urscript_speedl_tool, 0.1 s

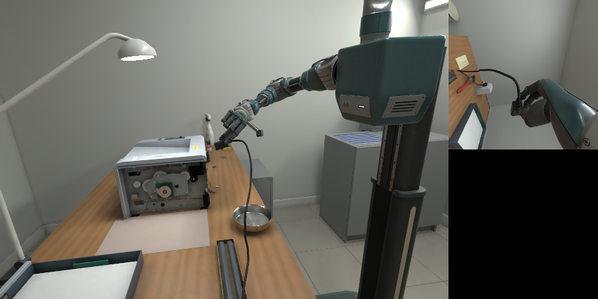R -11 185 740, -67 49 -56, 34 -47 -81, 0, tips 15 42 122, 27 63 127, 6 44 120, -10 43 56, -22 42 51. Camera 530, -2 28 96, 100 5 0

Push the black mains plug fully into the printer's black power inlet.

speedl(in_tool([0.016, -0.146, -0.102, -0.62, -0.24, -0.18]), a=5)
rq_move(255)
set_thumb([0.014, 0.002, 0.014])
set_index([0.000, 0.005, 0.010])
set_middle([-0.005, -0.035, -0.035])
set_ring([0.000, 0.000, 0.000])
set_little([0.000, 0.000, 0.000])
